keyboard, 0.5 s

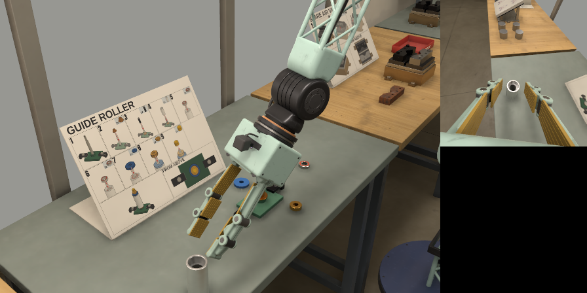R -32 662 746, -54 77 -34, -54 0 84, 64. Camera 816, -1 52 86, 100 1 0

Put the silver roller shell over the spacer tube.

> a4 f13 s3
